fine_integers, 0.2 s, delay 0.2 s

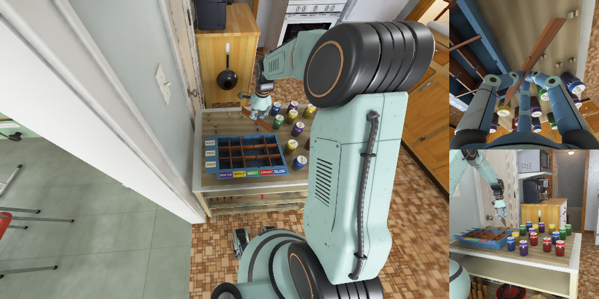R 559 9 143, 9 -5 -99, 64 -76 10, 0, tips 0 -9 146, 5 4 145, -5 4 145. Base. Head -4 58. Camera 41 205 684, 53 -4 -85, -7 -100 0
55864,896,14273,28750,10543,1086,0,0,-923,14614,494,421,14549,-467,437,14530,0,0,0,-713,10116

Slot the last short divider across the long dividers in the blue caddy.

50257,1566,14322,30008,6357,515,4008,0,2102,12390,-2769,-1587,11283,2785,-1580,11274,1,-7,0,-729,10098
